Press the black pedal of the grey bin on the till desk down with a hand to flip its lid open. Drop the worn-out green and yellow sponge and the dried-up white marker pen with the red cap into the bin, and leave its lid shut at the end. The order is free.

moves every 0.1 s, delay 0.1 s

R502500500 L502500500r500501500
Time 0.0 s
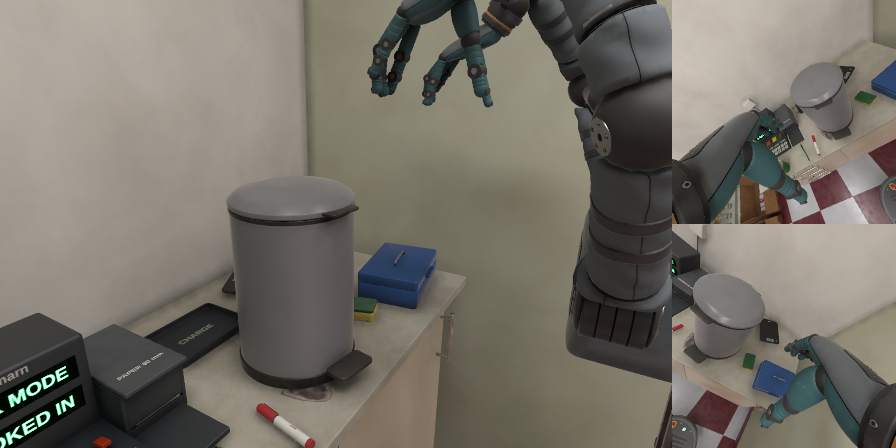C519 R557514476500600500415500553096t515488623i521606624m504606625r487607622l472604602e625509484 L528505395500600500585500447096t515512623i521394624m504394625r487393622l472396602e566511349

R499504502500499501500 L501505500501501501500t500494501i500506501m500506500r500506500l500504502
R496510504499498502500 L499513500503502502500t500489501i500511501m500512500r500512500l500509504
R491518507498497503500 L497524499505503503500t500488501i500512501m500512500r500512500
R486526509498495504500 L496534499507504505500t500488500i500512500m500512500r500512500
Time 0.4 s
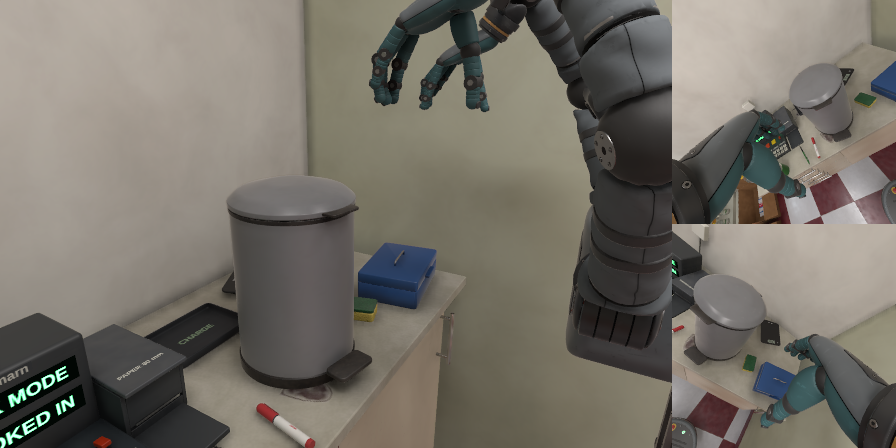C519 R555517478498600499414499551096t515488623i521606624m504606625r487607622l472604602e626510486 L528509395498600503584503446086t515504624i521404626m504403625r488402622l472402605e565513345

R483532511499495505500 L495541499509505505500t500488500i500511500m500512500r500512500l501505503
R481535513499495504500 L495544499509506505500t500488500i500511500m500512500r500512500l501510503
R481536513498495503500e500517521 L495546499508506505500t500488500i500511500m500512500r500512500l500515503
R481537513499495503500e500516518 L494547500508506505500t500489500i500511500m500512500r500512500l500515501
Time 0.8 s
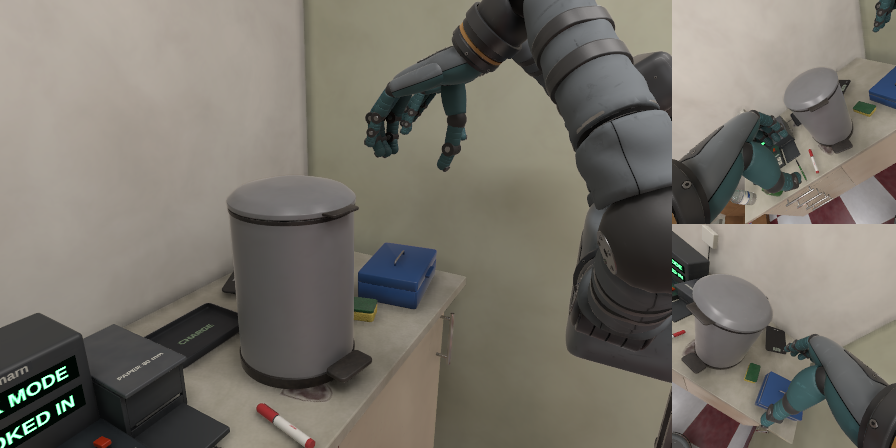C519 R546532483493600497410495544096t515488623i521606624m504606625r487607622l472604602e626517497 L524527395491598516579517440056t515489624i521418626m504418625r488418622l473412609e560529329

R482538513499496503500 L495547501508506505500t500490500i500512500m500512500r500512500l500512500
R482538513499496502500 L495547501507506505500t500491500i500513500m500512500r500512500l500511500
R483538513500497501500 L495546502506506504500t500491500i500513500m500512500r500512500l500511500
R483538513500497501500 L494546503506506504500t500490500i500507500m500510500r500507500l500512500
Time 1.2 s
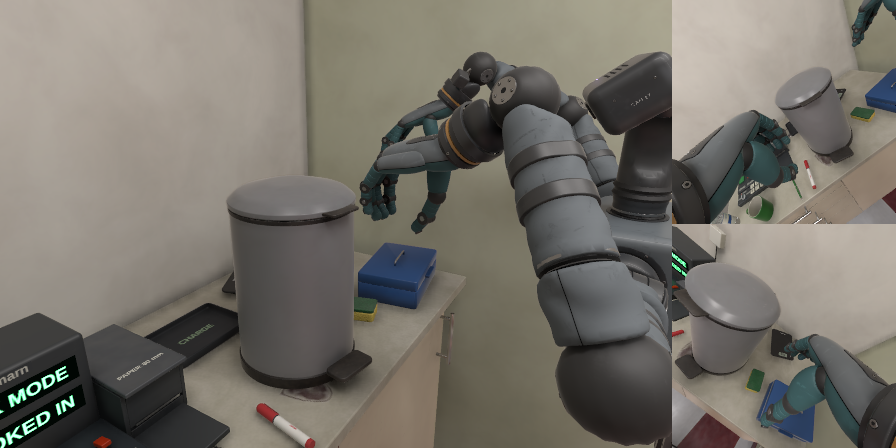C519 R537549488490599495408493538096t515488623i521606624m504606625r487607622l472604602e625525504 L521548396486595529571530437029t515477625i521433626m504433626r488433622l472429609e551555320

R484538512500497501500e492514509 L494546505506505504500t500490500i500506500m500506500r500506500l500505500
R485539512501498500500 L493546506505505504500t500498499i500504499m500501499l500505500e497565511
R486539511501498500500 L493545509504504504500t501494498i500507498m500503499
R486540511501498499500 L493545511503504504500t500499500i500501500m500501500
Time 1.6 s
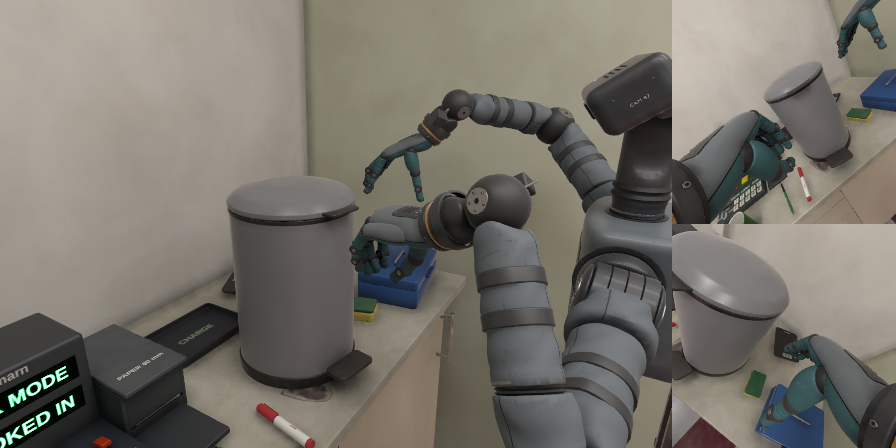C519 R530566494490599495406493535096t515488623i521606624m504606625r487607622l472604602e622531509 L517569398483591538564540434012t515468624i521442625m504440625r487440622l472438610e547584323

R486540511501498499500 L493543515503504504500t500494499i500502500m500502500
R486540510501498499500 L493542519502504503500t501490497i500505498m500502499
R487540510501499498500e484513502 L494540522501503503500t500500501i500499500m500499500
R487541510501499498500e483513501 L494538525500502504500m500499501
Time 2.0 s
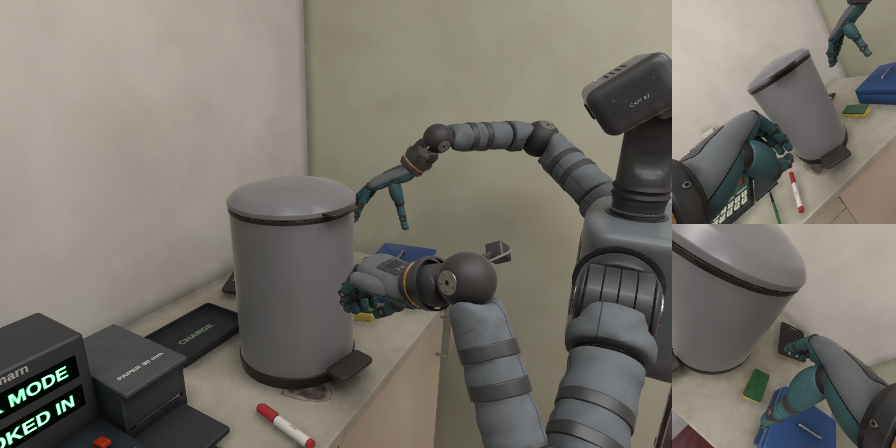C519 R523584498493600496405494531096t515488623i521606624m504606625r487607622l472604602e616539512 L513588406481588543558545432000t516460622i521446624m504443624r488441622l472439609e553606329

R487541509501498499500e482516501 L495536528500501504500t499505502m500499501
R488541509501498499500 L496535530499501503500
R488541508502499498500 L497534532498500503500
R489542508502499498500 L497532533497499504500
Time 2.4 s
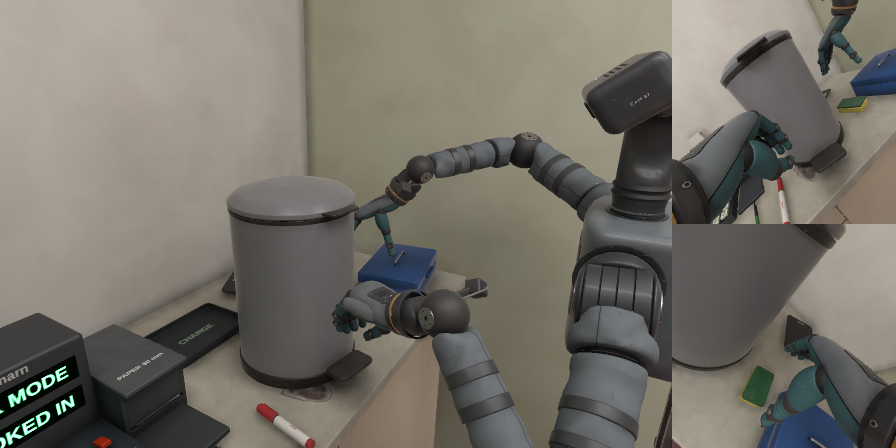C519 R517603503496600497404497529096t515488623i521606624m504606625r487607622l472604602e609545512 L510604419478588542554547431008t515465624i521442625m504442625r488441622l472439609e558613333

R491540507501499498500 L498531533496499504500e494519527
R493537506501499499500 L500531531495498504500
R495530504501498499500e487515496 L501527525495497503500
R498523502 L501522517495497503500
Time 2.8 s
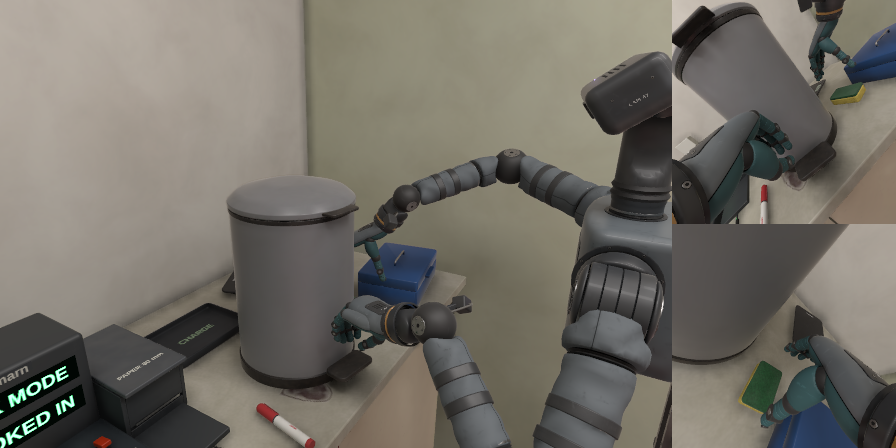C519 R512620506499600499404499527096t515488623i521606624m504606625r487607622l472604602e601554511 L509618433472589536553546429008t515465624i521442625m504442625r488441622l472439609e556621343

R499515501 L501516510496498503500
R501510500501500500500 L501511505498498502500
R501506499 L501507501499499501500
R501504499 L501504500499499500500
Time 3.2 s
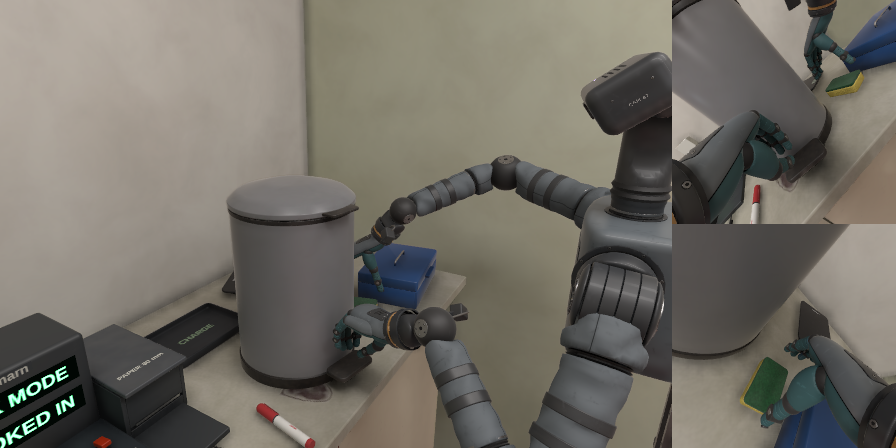C519 R511627506500600500403500526096t515488623i521606624m504606625r487607622l472604602e599558511 L509625437468590531554544428008t515465624i521442625m504442625r488441622l472439609e558625350

L501502500499499500500
hold
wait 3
L501499499
R503499499
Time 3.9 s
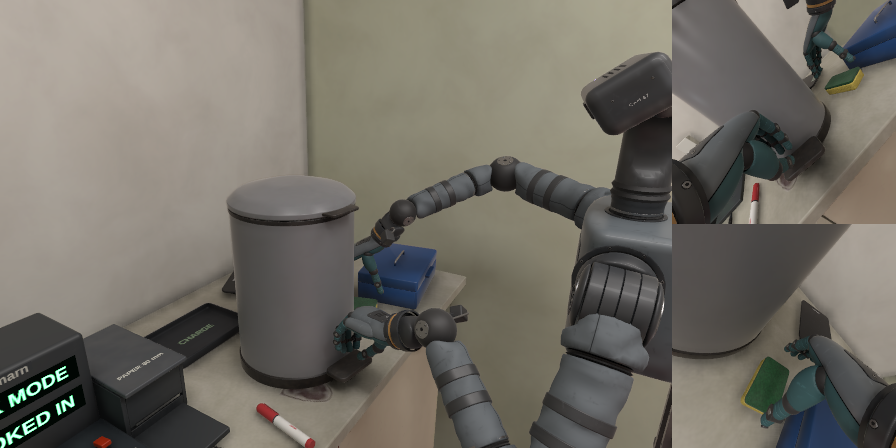C519 R511628506500600500403500526096t515488623i521606624m504606625r487607622l472604602e598558511 L509626437467590529554543428008t515465624i521442625m504442625r488441622l472439609e558626350

L502499499
hold
hold
R501501499 L500501500t500499500m500501500r500501500l500501500
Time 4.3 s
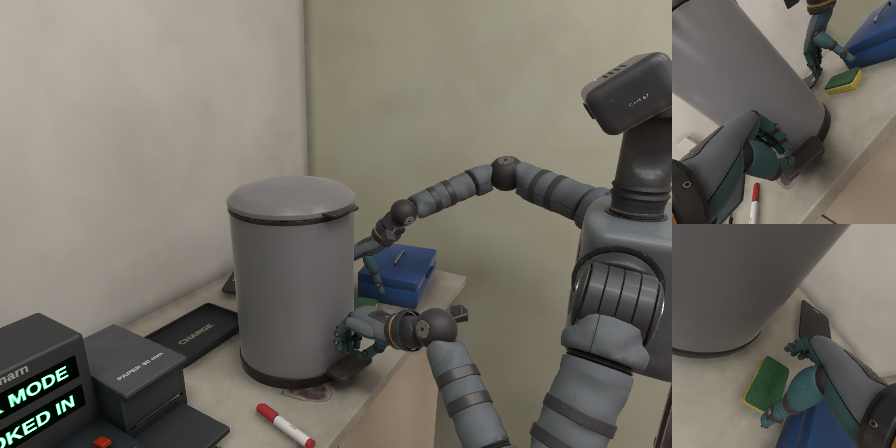C519 R512628506500600500403500526096t515488623i521606624m504606625r487607622l472604602e599558511 L509626437467590529554543428008t515465624i521442625m504442625r488441622l472439609e559626350

R502507500 L499506501500501500500t500495500i500504500m500505500r500505500l500506500
R502515501 L498513503m500505500r500505500
R503522501500501500500 L498517504t500495500i500505500m500506500r500506500l501506500
R502525501 L499517503t500495500i500505500m500504500r500504500
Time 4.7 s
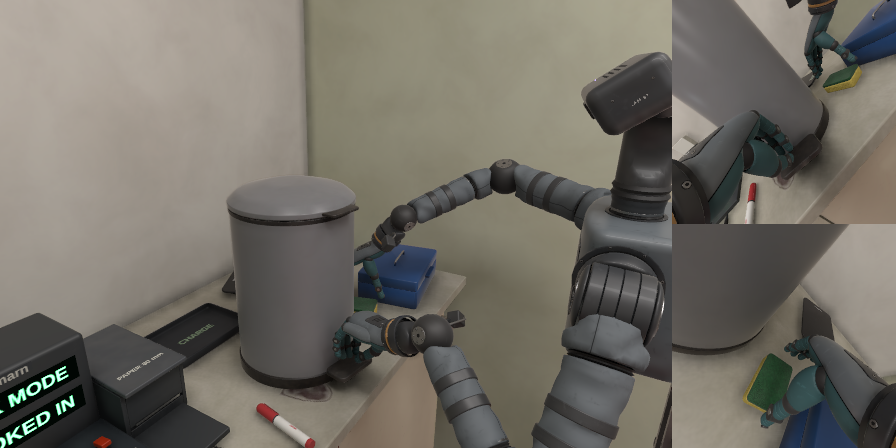C519 R512632507500600500404500526096t515488623i521606624m504606625r487607622l472604602e598560511 L508630438468590530554543428000t515461624i521445625m504446626r487445622l472445610e559626350

R502524501e493513497 L500515501t500496498i500502499m500502499
R502519499t500502501i500498501m500497500r500497500l500498501e495509497 L500513500t501490496i499506497m500503498
R501512499t500508501i500492501m500492500r500492500l500494503e494507497 L500517500t502486494i499510496m500505497
R501509500t500511501i500489501m500488500r500488500l500492504 L500520500t502487495i499512496
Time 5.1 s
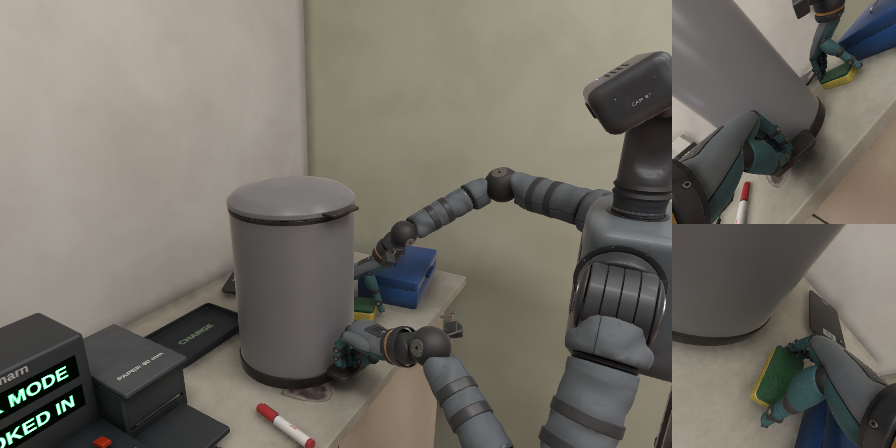C519 R512641507500600500404500527096t515489623i521605624m504605625r488605622l472603603e596565510 L508634438467589531553545428000t515453622i521445626m504448625r487449622l473447610e562627350

Rt500512500i500487500m500488500r500488500 L500521500t502490497
R500503500t500513500i500487500m500488500r500488500l501495502 L500523500
Rt500507501i500486501m500488501r500488500l501493503 L500523499
Ri500496501m500499501r500494500l500493503 L500522499m501505499
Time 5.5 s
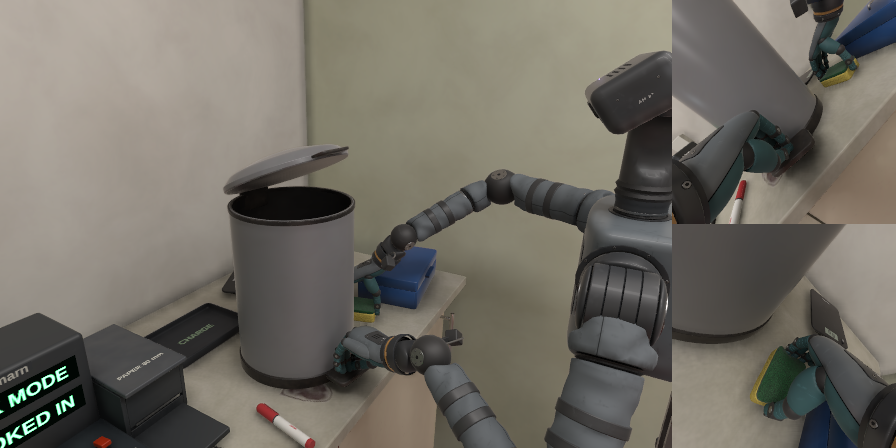C519 R512643507499600500404499527077t515500624i521592625m504592625r487591621l472595607e596566510 L508638439466589531553546428000t514449621i522445626m503449624r487449622l473447610e564628350

Rt500512501i500494501m500499500r500495500l500494502 L500520499
Rt500521500i500492500m500498499r500497500 L500517499498500498500
Rt500524499i500489500m500495499
Lt502491496
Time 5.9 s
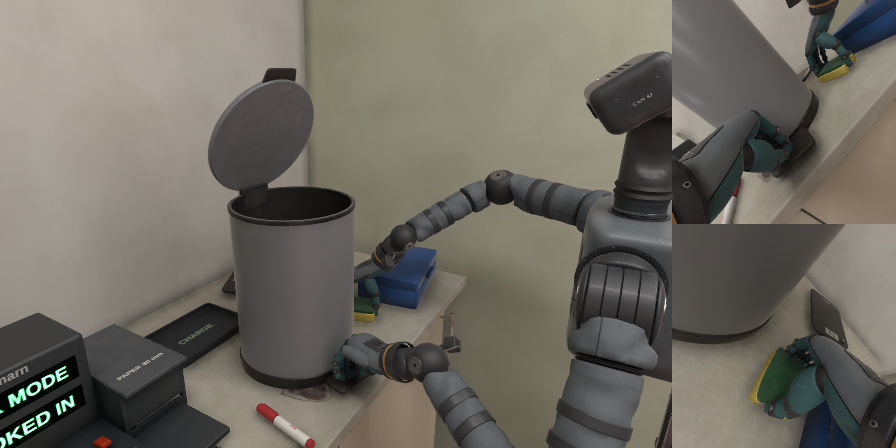C519 R512643507500600500404500527069t516505624i521589625m504590625r487588621l473587610e595566510 L508641439467589531553545428000t515450622i522445626m504450624r487449622l473447610e565628349

Rt500518499i500489500m500494500r500495500l500497500
Rt500517499i500488500m500493500r500493500l500495500
Rt500516498r500492500
Ri500489499m500494499r500493500l500497500
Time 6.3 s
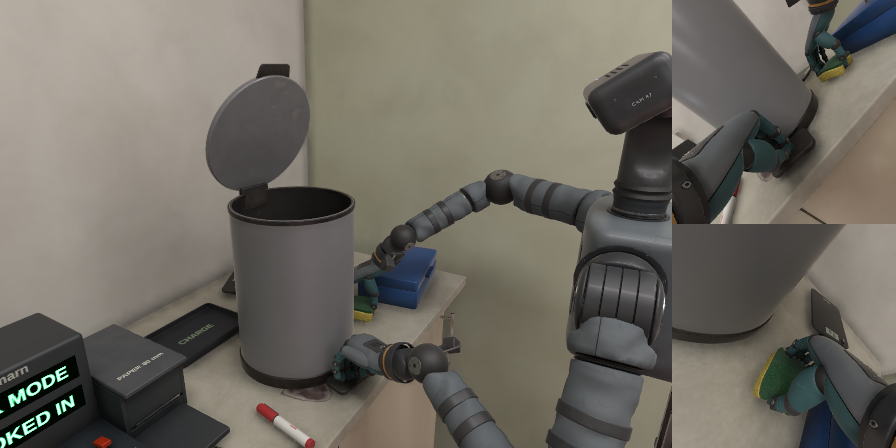C519 R512643507500600500404500527056t516514624i521584626m504586625r487585622l473583610e596566510 L507641439467589531553545428000t515450622i522445626m504450624r487449622l473447610e565628349

Rt500511499i500492500r500493500l500497500
Rt500507500m500496500r500493500l500496500
Rt500504500i500495500r500493500l500496500
Rt500504500i500496500
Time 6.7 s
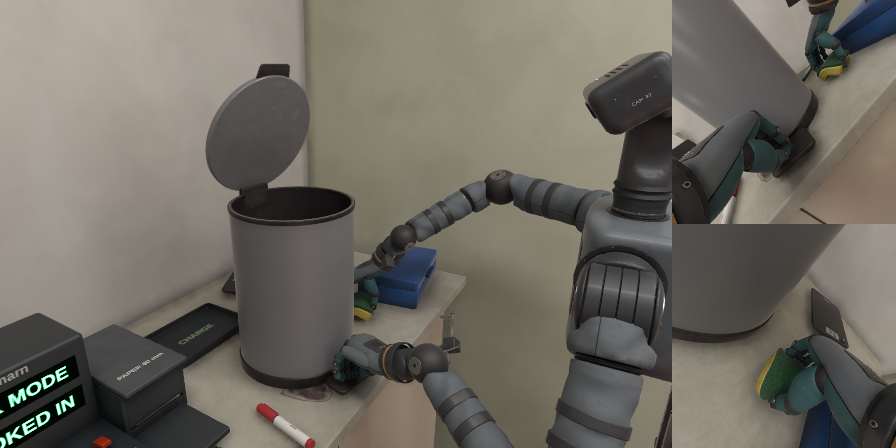C519 R512643507500600500404500527052t516515624i521581626m504582625r487580622l473579610e596566510 L507641439467589531553545428000t515450622i522445626m504450624r487449622l473447610e565628349

Rt499503500i500497500m500499500
R500499499
Rt499504500i500497500
Ri500497500
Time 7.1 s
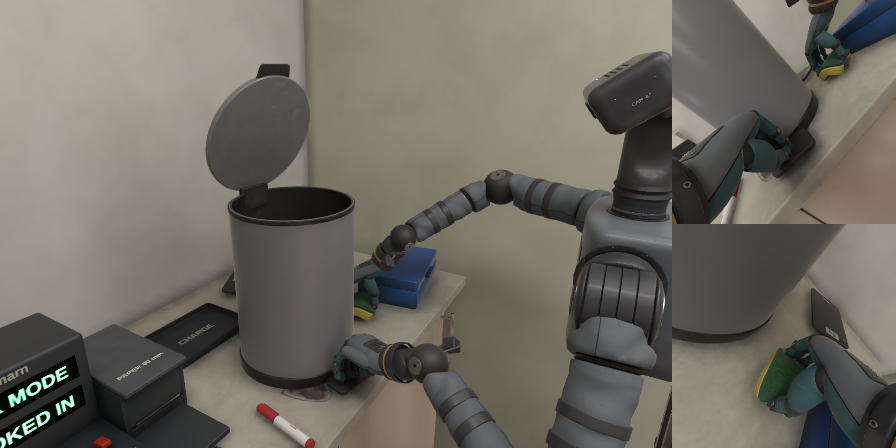C519 R512643507500600500404500527056t515510625i520581626m504582625r487578622l472577610e596566510 L508641439467589531553545428000t515450622i522445626m504450624r487449622l473447610e565628349

Rt500505500
Ri501498500
R501495499t500507500i500497500
R501486499500501501500t500510499i500495499
R501473498500501503500t500514499i500493499m500498500
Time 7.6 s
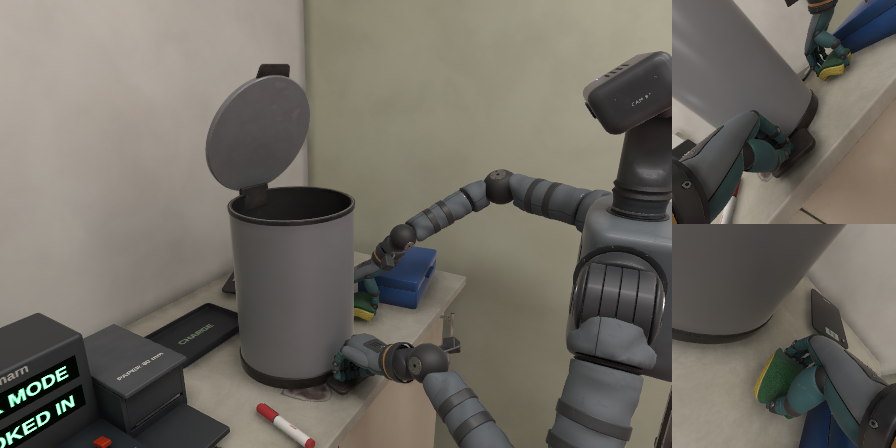C519 R512642507500600500404500527059t515508625i521582626m504582625r487578622l472577610e596566510 L508641439467589531553545428000t515450622i522445626m504450624r487449622l473447610e565628349

R501461496501501503500t500514499
R502452494501501503500t500510500i500495500e510474502
R503449493500501504500t500507500i500497500m500499500e512472501
R504448494501501504500t499505500
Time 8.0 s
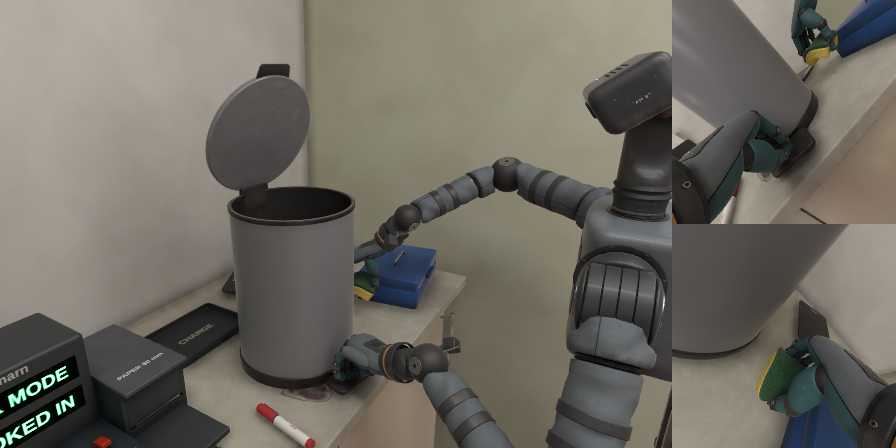C519 R512626505495600501404495529053t516513624i521580625m504581625r487578622l472577610e600557511 L508641439467589531553545428000t515450622i522445626m504450624r487449622l473447610e566628349

R506447495501501503500t499505500i500497500
R506447497501501503500t499504500i500497500
R507447498501501503500i500498500m500500499e514478498
R507447499501501503500e513479497
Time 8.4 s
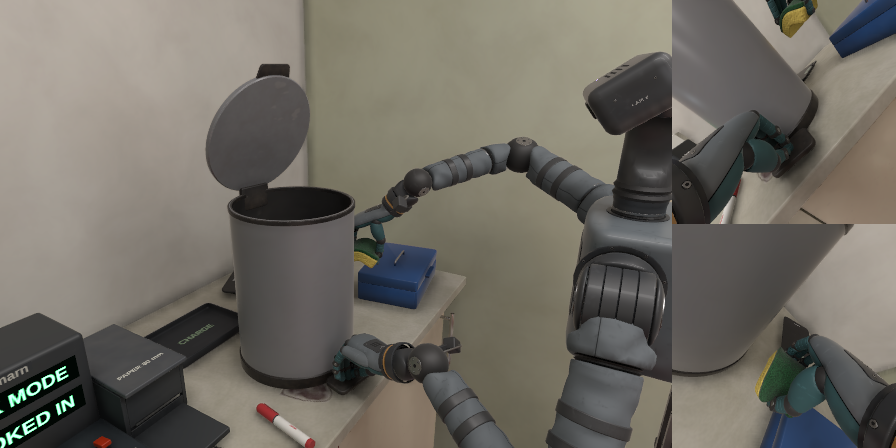C519 R514603504490599503405489530057t515510625i521581625m504582626r487578622l472577610e607547512 L508641439466589531553545428000t515450622i522445626m504450624r487449622l473447610e565628349

R507447498501500503500t500506500e512482496
R505448497501500503500t500508500i500496500e509483495
R503447496501500503500t500513499i500493500m500497500e506483493
R501448493501500503500t500515499i500492500e502483490
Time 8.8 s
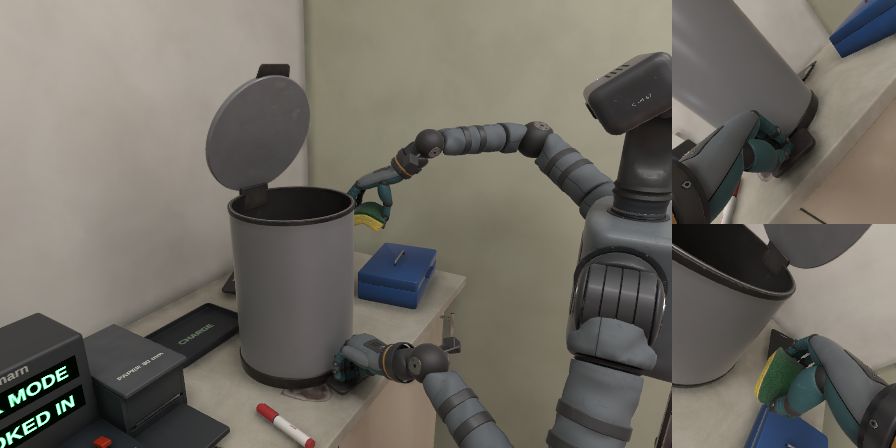C519 R516580503485599504406484531059t515509625i521583625m504583625r487578622l472577610e612538510 L508641439467589531553545428000t515450622i522445626m504450625r487449622l473447610e565628349

R498449488501500504500e497483486
R491452482501500504500t500509499i500495499e490483482
R484457475502499504500t500506499i500497499m500499500
R478466469502498503500t500504500
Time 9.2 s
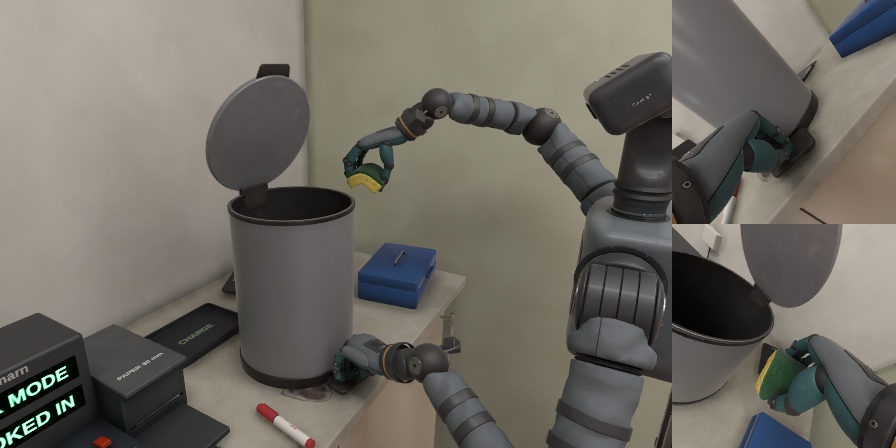C519 R515557498479598506407478530052t516514624i521580626m504581625r487578622l472577610e611530504 L508641439466589531553545428000t515450622i522445626m504450625r487449622l473447610e565628349

R473475464501499503500t500504500i500498500
R468487461501499504500
R466496461501498504500t500505500m501500500e469499468
R465505463501497503500e469503467
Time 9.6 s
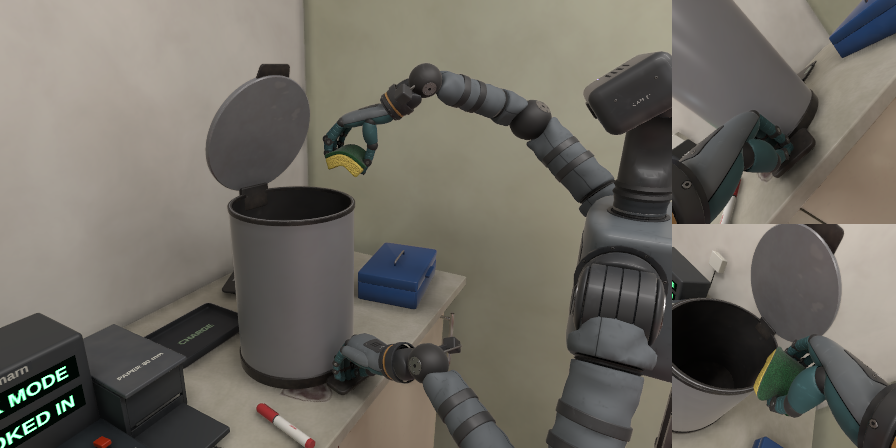C519 R503546483474596507408473528056t516510624i521581625m504581625r487578622l472577610e599526492 L508641439466589531553545428000t515450622i522445626m504450625r487449622l473447610e565628349

R465513465501497503500i500497500
R467520469501497504500t499506500m500499500
R472526476501497504500e477521486
R481526485501497503500e483523497
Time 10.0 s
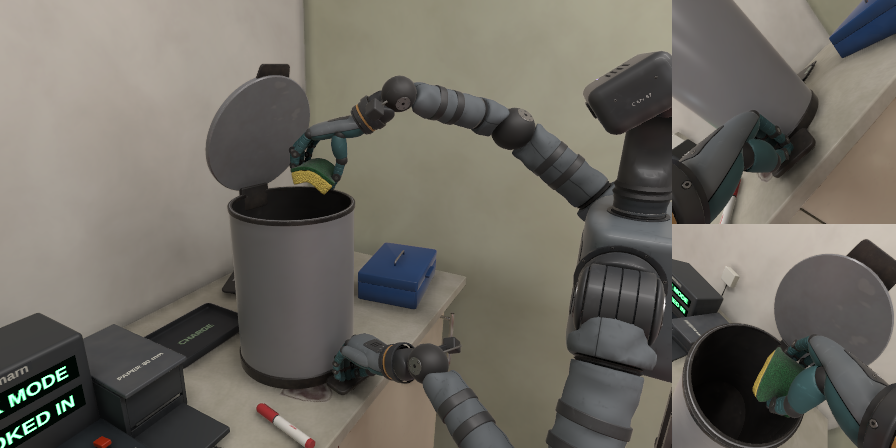C519 R487551468470595507408469523058t516509624i521582625m505582625r487578622l472577610e586530479 L508641439467589531553545428000t515450622i522445626m504450625r487449622l473447610e565628349

R491521493500497502500e490519505
R498512497500498502500e496512507
R501504500t500508500
Rt500509500i500496500
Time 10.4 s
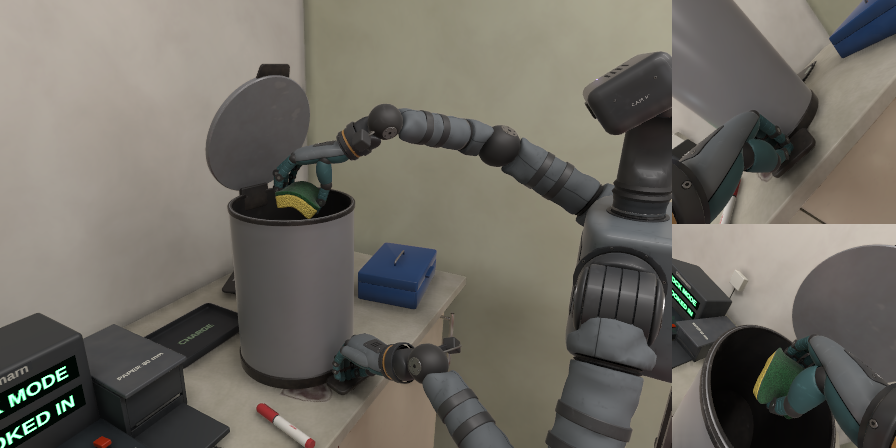C519 R480560463467594507408466519059t515508624i521582625m504582625r487578622l472577610e581537479 L508641439467589531553545428000t515450622i522445626m504450625r487449622l473447610e565628349

hold
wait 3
R502501502t500508500
hold
Rt500507500
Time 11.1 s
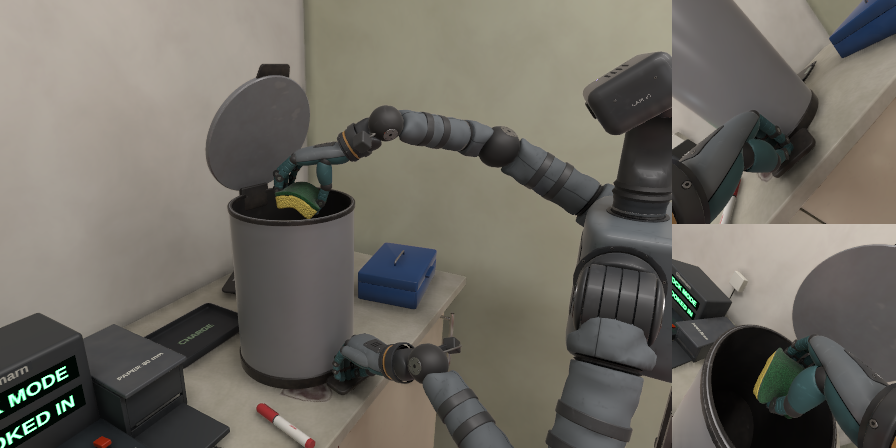C519 R481560463466594507408466519058t516509625i521582625m504582625r487578622l472577610e581538480 L508641439467589531553545428000t515450622i522445626m504450625r487449622l473447610e565628349

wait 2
R502499500t499505500i500499500m500501500r501500500l500502500
R502498500t499495501i500509502m500510501r500511501l500512499
R501497500t499484500i500516501m500520501r500524500l499523495e497504500
R501495500t500483498i500516499m500520499r500521499l500522493e497505500
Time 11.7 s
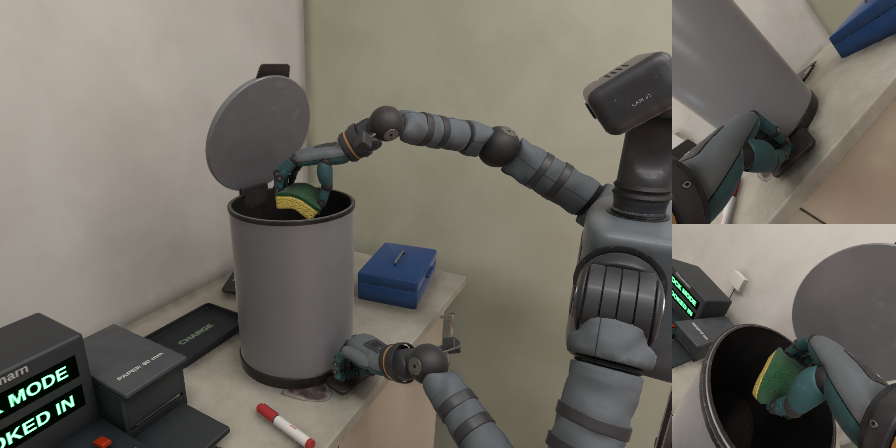C519 R481560464466594507408466519067t515505625i521587626m504586626r487583623l472581610e581538480 L508641439467589531553545428000t515450622i522445626m504450625r487449622l473447610e565628349

R503488498t500488497i500514496m500515498r501516498l500514494
R507478495t500502500i500501499m500499499r500500499l501498501
R515470487501501501500t500512501i500491500m500488500r500489500l500490504
R523467478501501502500t500517501i500484501l500491504
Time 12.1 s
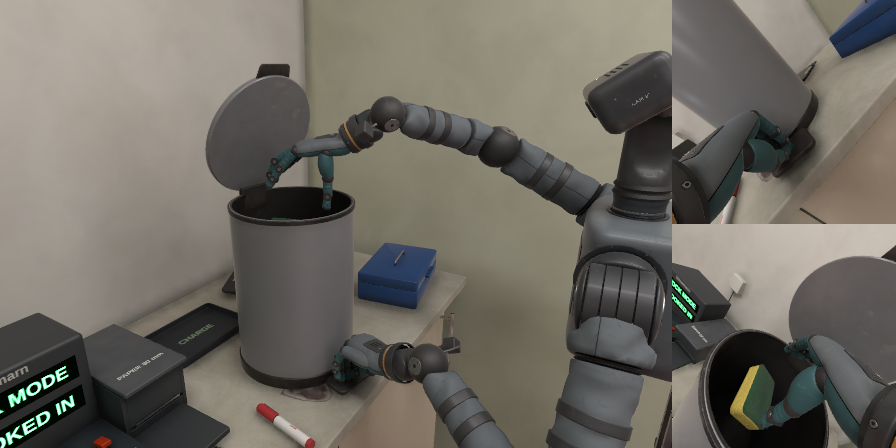C519 R482554463466594507408466519096t515489623i521604624m504606625r488605622l472602604e581537479 L508641439467589531553545428000t515450622i522445626m504450625r487449622l473447610e566628349

R531471470500501503500t500513500i500487500m500488500r500488500l500492503
R536480466500501503500t500512500i500487500m500488500r500489500l500491502e518478500
R538490463500501503500t500513500i500487500m500488500r500488500l500486501e519480500
R538500463499501503500t500514500i500487500m500488500r500488500l500487500e516483500
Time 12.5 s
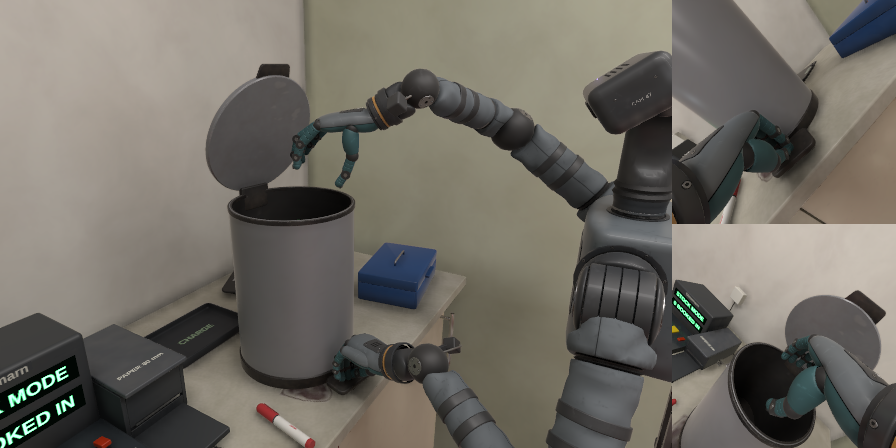C519 R494542450463592509410462520065t515507624i521586625m504588625r487588622l472589609e587527478 L508641439467589531553545428000t515450622i522445626m504450625r487449622l473447610e565628349

R536509466499501503500t500511500i500488500m500488500r500488500l500489500e513487500
R532514470499501503500t500509500i500488500m500488500r500488500l500489500e510491498
R526517476499501502500t500509500i500488500m500488500r500488500l500488500
R520518483499502502500t500509500i500489500m500488500r500487500l500489500 L501508499
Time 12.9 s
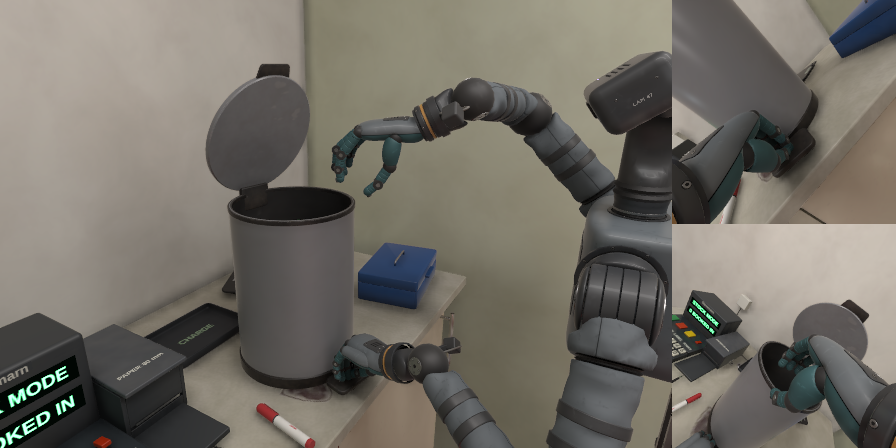C519 R509545435458590509413457522034t515522624i521570625m504573625r487572622l472572609e594521477 L508641439467589531553545428000t515450622i522445626m504449625r487449622l473447610e565628349

R516519487t500510500i500495500m500490500r500494500l500495500
R514521488500501501500t500504500i500496500m500495500r500495500l501497500
R512523490500502502500t500503500m500497500 L501503499
R511524492499502502500t501503499i500497499m500499499l500499500 L501498499
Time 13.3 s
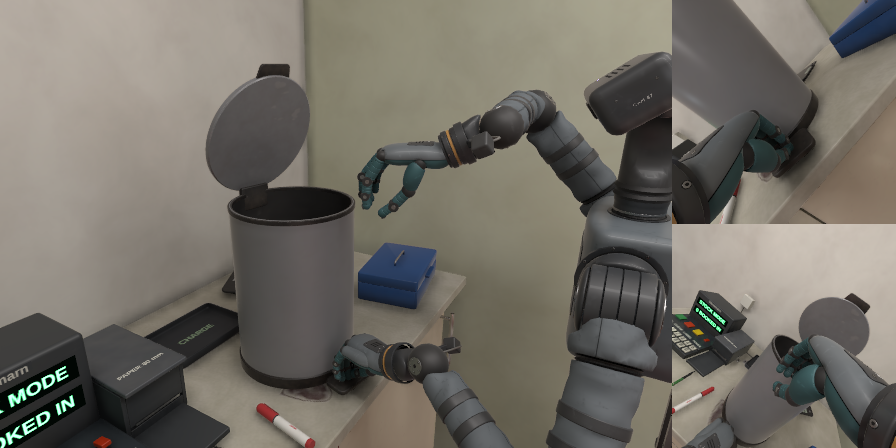C519 R516554428455589509414455525013t515532624i521560625m504560625r487561622l472562609e594520476 L508641439467589531553545428000t515450622i522445626m504450625r487449622l473447610e565628349

R509526495499502501500t501510497i500494498m500497499e496501495 L501491499
R508527496500502501500t500501500i500499500m500499500e494502495 L502484500
R507526498500502501500t500504499i500498500m500499500e488509499 L502481500
R505527500499502501500t501508498i500497499m500498499e483517503 L502482500500501501500
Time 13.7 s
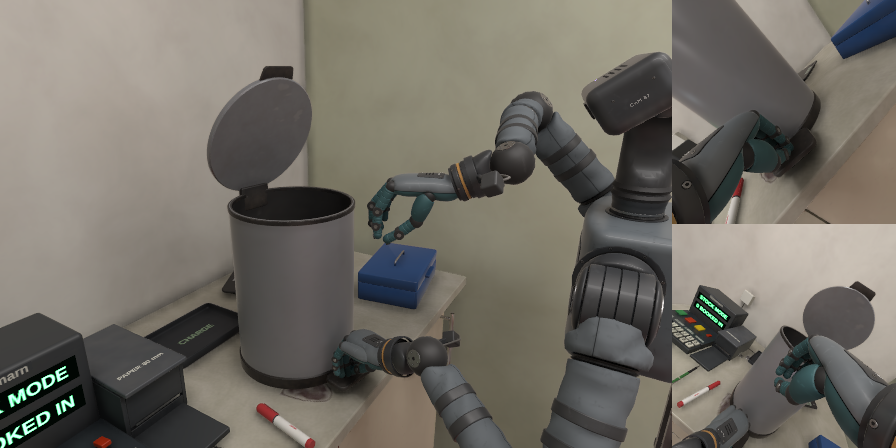C519 R519565425453588510416453528003t516538623i521555624m504558625r487560622l472561609e592521473 L507638438468590530554543428000t515451622i522445626m504450625r487449622l473447610e563628350

R502528502499502501500t500498501i500503500m500501500e482521504 L501487498499505502500
R501528504500502501500i500504501e482523504 L500493495498509503500
R500527504500502501500e482525504 L498495488497513504500t501497498i499506497m500499499r500497500l499496500
R499526505500503501500e483526504 L496496482496517505500t501503500i499504498r500498500l500497500
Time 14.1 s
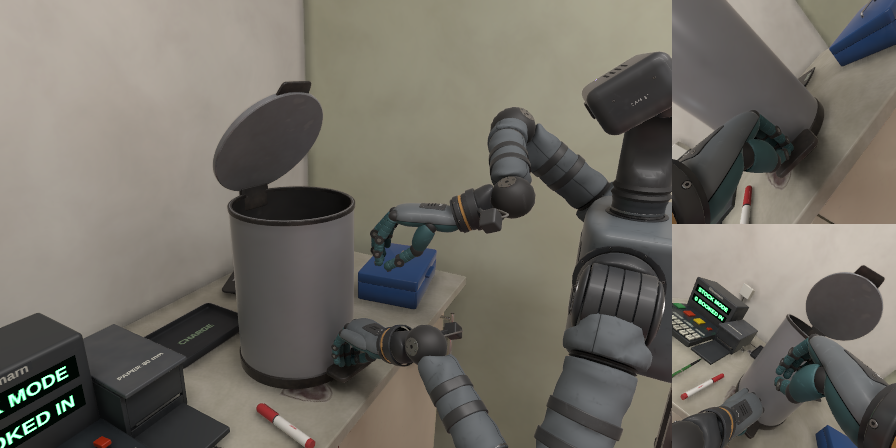C519 R520577426452587511418452531005t515538624i521557625m504558625r487560622l472561609e585529475 L507632437468589531547544423000t515451622i522445626m504450625r487449622l473447610e559624347

R497526507500503500500e485527505 L494497479496518506500t500514502i500494500m500492500r500492500l500495500
R497526508500503500500e486529506 L492498479496518505500t500509503i500499500m500496501r500497500
R496526508500503500500e488528506 L490498482495518504500t500512502i500495500m500492501r500493500l500494500
R496526508500502500500e489529505 L487497483494517504500t500512500i500491499m500489500r500491500l500491500e483464489
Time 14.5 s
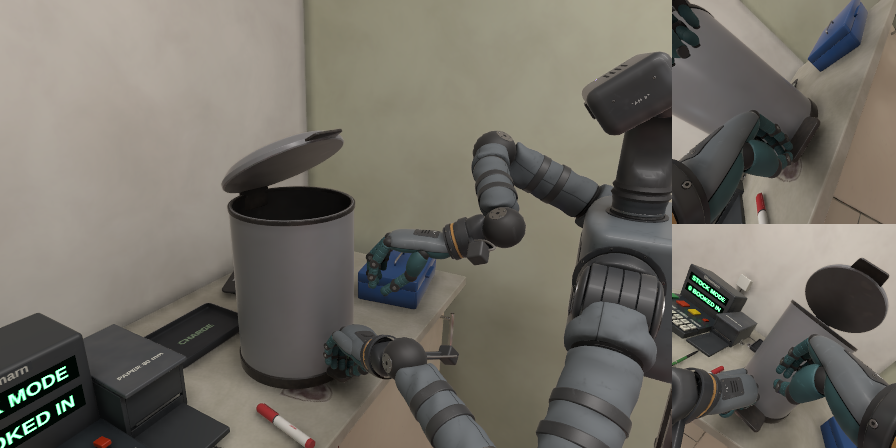C519 R518589429452587513420451534008t515536624i521558625m504559625r487560622l472561609e578541477 L504631429469589534521541411003t515461624i521442626m504444625r487443622l473442610e551606331

R495525509500503500500e491530505 L485497485494517504500t500516500i500485500m500487500r500486500l500487500e488482499
R495525509500503500500e493530505 L486498487494518504500t500515500i500485500m500486500r500490500l501489500e490497507
R494525509500503500500e494530504 L486497489494518504500m500490500r500490500l500490500
R494524509500503499500e496529505 L486497490494518504500l500493500
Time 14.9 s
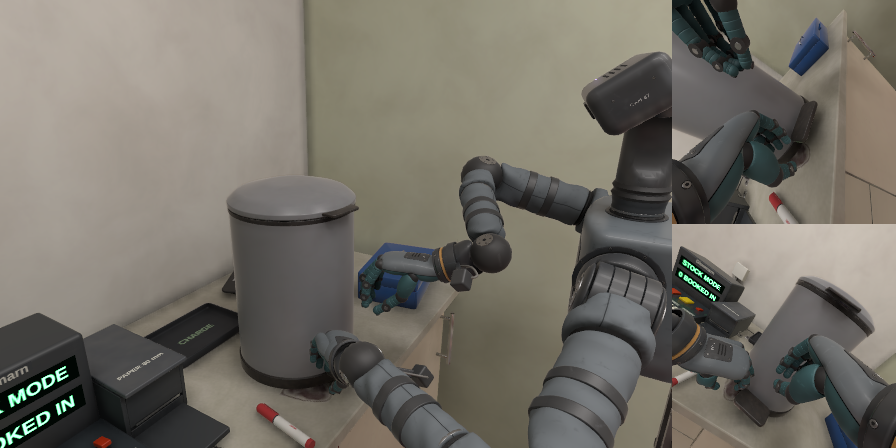C519 R515601432453587514421451537008t515536624i521558625m504559625r487560622l472561609e574554479 L497630422472590533495533406032t515477624i521429626m504430625r487430622l473429610e545596329

R494525509500504499500e497530504 L485498490494518504500
R494525509499504499500e498530502 L484498489494518504500
R495525507499504499500e499529501 L484498490494518504500e490503515
R495525507500504499500e500529499 L484499490493518504500e480499527
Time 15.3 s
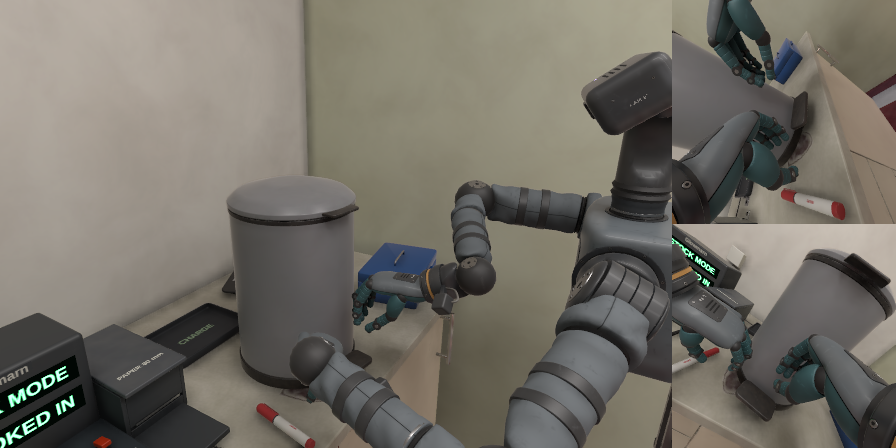C519 R512612436456588516422453542008t515536624i521558625m504559625r487560622l472561609e573567481 L489630417476592532468524408042t515481624i521425625m504425625r487424622l473422610e539598337

R496525506500504498500e501529498 L483498490493518504500
R497524505500504498500e502528497 L483498491494517504500
R498520504500503499500e501521495 L486499491494515504500
R499513502500503499500e501515495 L489498493495512503500
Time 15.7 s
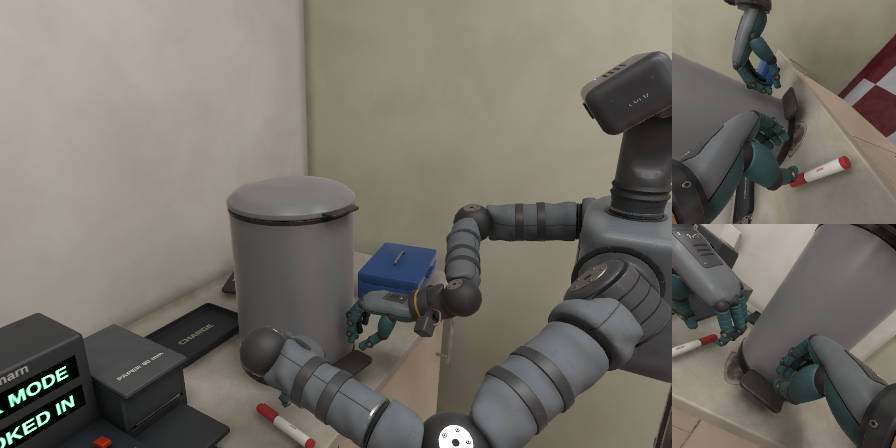C519 R509623439459589519424455547008t515536624i521558625m504559625r487560622l472561609e573580480 L481629412479593530443513419042t515481624i521425625m504425625r487424622l473422610e531596348

R501508501e501513496 L493498495497509502500
R502504500e501510497 L497499497498505501500
Re501505499 L499499498499503501500
R501500501 L500499499
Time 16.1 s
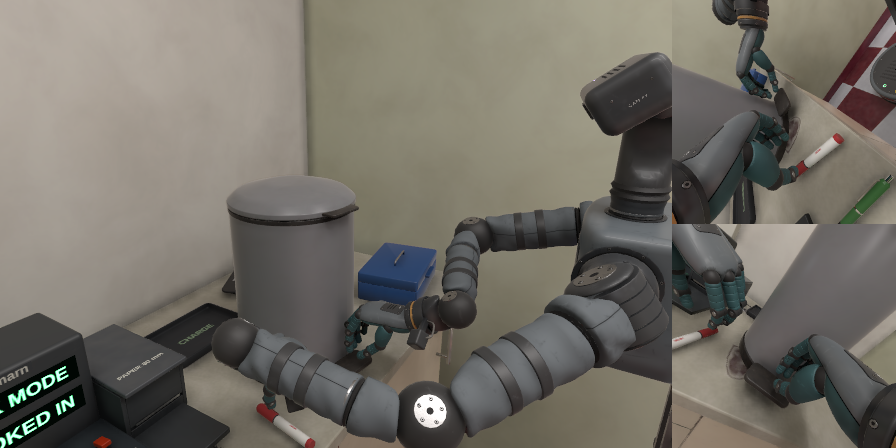C519 R509628439461590520425456549008t515536624i521558625m504559625r487560622l472561609e574585479 L477629410480594529432508427042t515481624i521425625m504425625r487424622l473422610e526593356

hold
hold
hold
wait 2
L503499501
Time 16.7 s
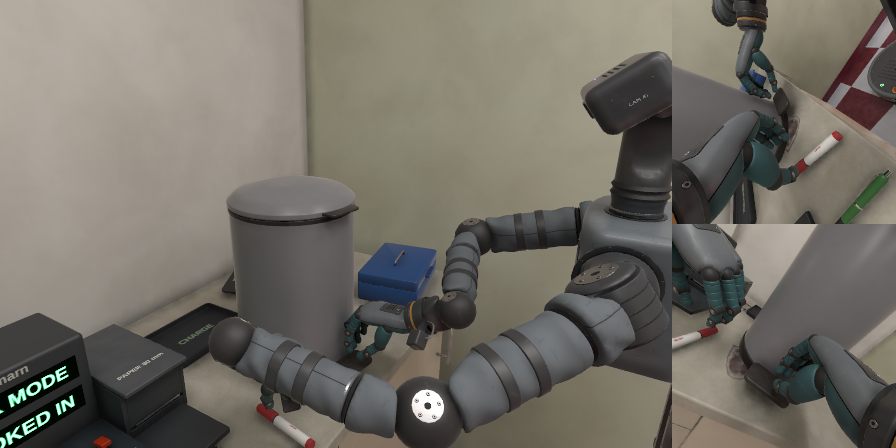C519 R508628440461590520425456549008t515536624i521558625m504559625r487560622l472561609e574585479 L476629410480594529431507428042t515481624i521425625m504425625r487424622l473422610e526592356

hold
hold
hold
R502504500t500505500i500495500m500496500r500494500l500494500 L503507500
R502510500e502511498 L503515500
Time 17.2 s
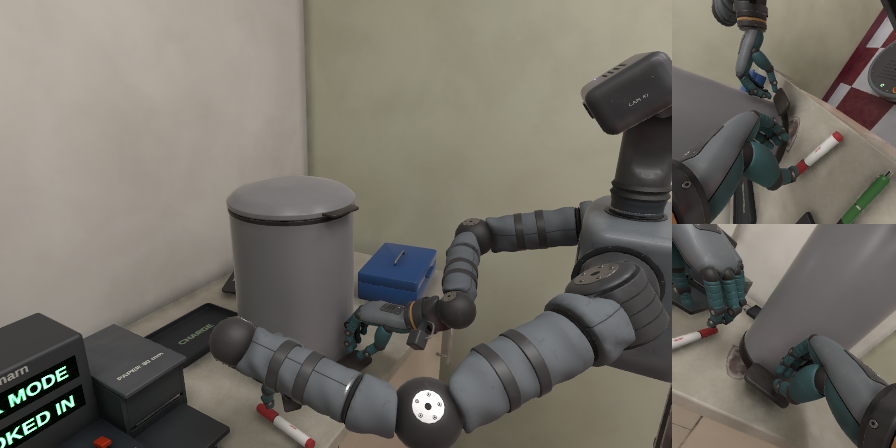C519 R508628440461590520425456549008t515536624i521558625m504559625r487560622l472561609e574585479 L477629410480594529431507428042t515481624i521425625m504425625r487424622l473422610e526593356

R502513500t500505500i500495500m500496500r500494499l501494500e504516498 L503521501
R502512501t500504500i500495500m500496500r500496499l501496500e504515498 L503524501t500496500i500503500m500503500r500503500l500501500
R502512501m500496500r500497500e504513498 L503522500t500494500i500505500m500505500r500506500l500503500
R502513501t500503499i500497499m500499500e504513498 L503518500i500505500
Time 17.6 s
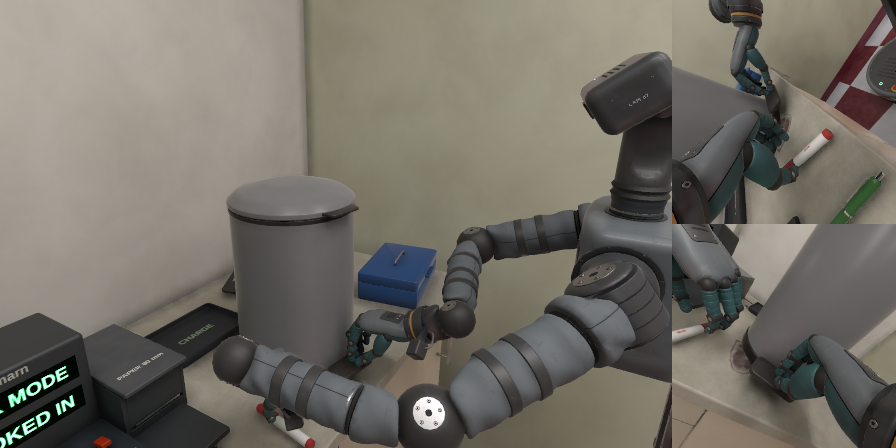C519 R509633440461590520425456549000t515542624i521553626m504554625r487553621l473554610e575591478 L477637410480594529431507428041t515481624i521425625m504425625r487425622l473422610e527596357

R501517501t501507498i500492497m500498499e504514497 L502512501t500496500i500505500m500505500r500506500l500503500
R501520502t501511496i499488495m500496498e505515497 L500507501499499500500t500496500i500505500m500505500r500506500l500503500
R501521503t502511495i499487495e505515496 Lt500496500i500505500m500505500r500506500l500503500
R501522503i498487495m500495498e506515497 Lt500496500i500505500m500505500r500506500l500503500
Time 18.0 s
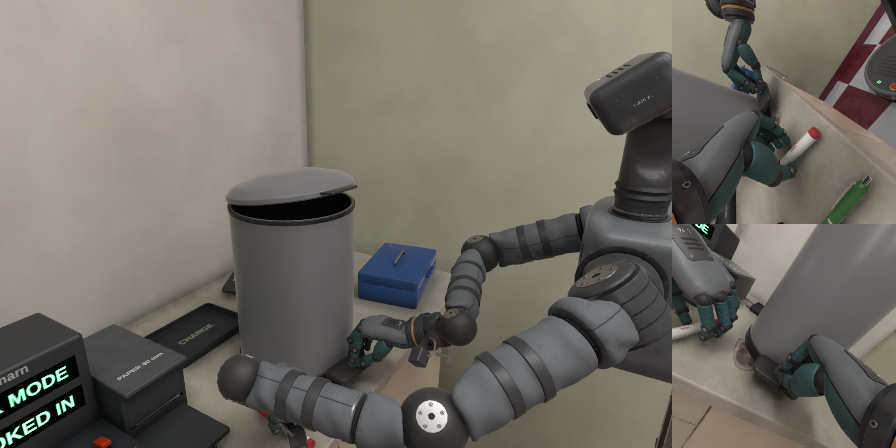C519 R509635439459589520425455549000t514548622i522554627m504554625r487551622l473553609e577595478 L478643410480594528431507428028t515475624i521432625m504432625r487432622l473426610e527598358

R501522503t502511495e506514497 L501500500t500496500i500505500m500505500r500506500l500504500
R502520503e506513497 Lt500496500i500505500m500505500r500506500l500505500
R502517503e506512498 Lt500496500i500506500m500505500r500506500l500505500
R503514503e505511498 Lt500496500i500506500m500505500r500506500l500506500
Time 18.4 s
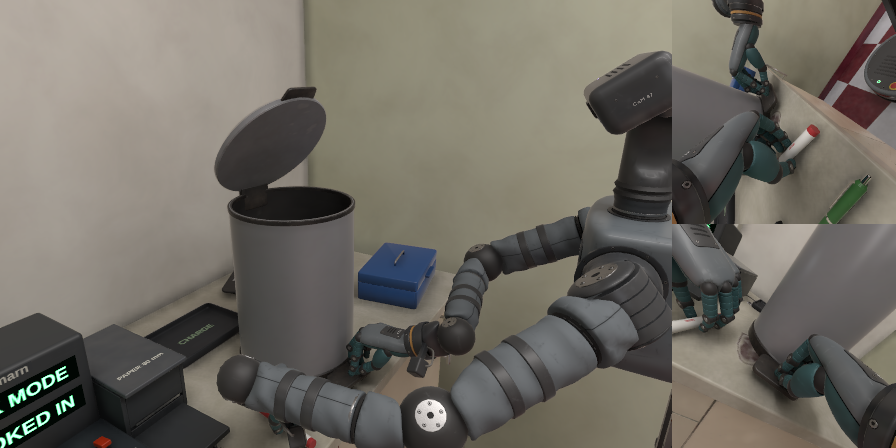C519 R508640439459589520425455549000t513548622i521552626m504553625r487551622l473553609e579600477 L477644410480594528431507428017t515470624i521438626m504438625r487440622l472431610e527598358

R503510502 Lt500501500i500501500m500505500r500506500l500506499
Lm500505500r500505499l500506499
Lt501493498i499505498m500501499r500502499l500509500
Lt501485496i499509498m500501499
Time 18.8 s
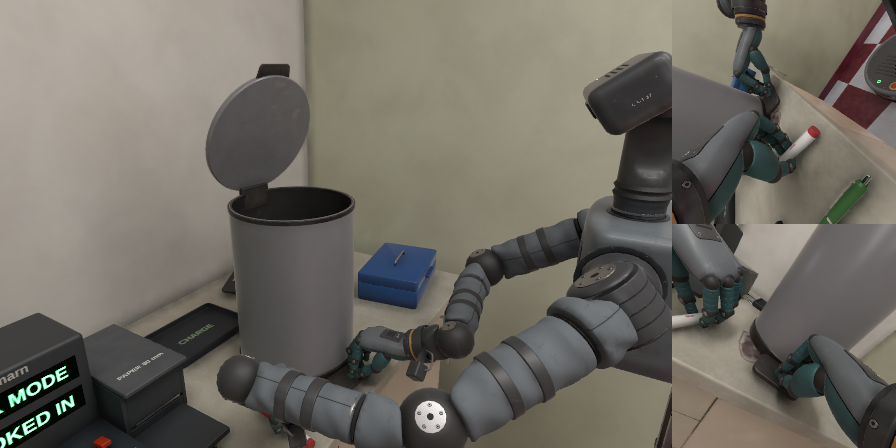C519 R508641439459589520425455548000t513548622i521552626m504553625r487551622l473553609e580602476 L477644410480594528431507428014t515471625i521440626m504443626r487447622l472439609e527598358

Lt501484496i499509498
Lm500502498
L501498501t502487496i500510496m500503498
L501490501501499501500
